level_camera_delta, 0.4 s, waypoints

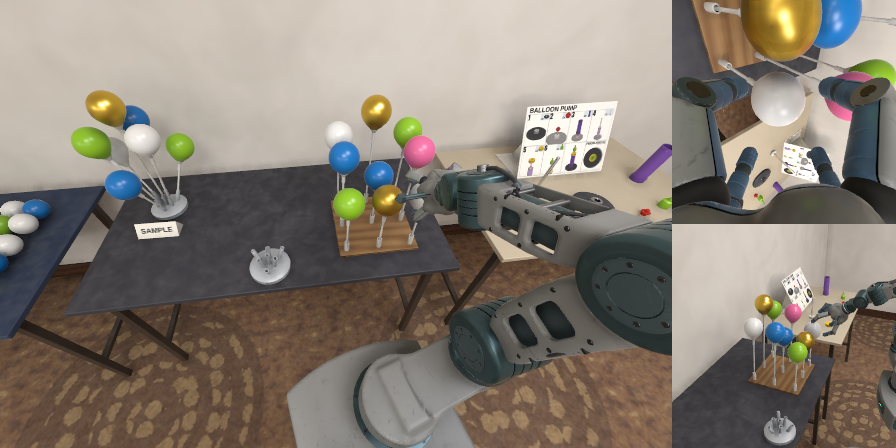R 257 503 553, 11 68 72, 59 -63 51, 108, tips 0 -64 158, 63 0 158, 0 63 158, -63 0 158. Base. Camera 1564, 0 75 66, 100 0 0

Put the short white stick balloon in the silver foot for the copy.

R507529514506504499512t500495499i506500499m500507499r494500499 B500500500
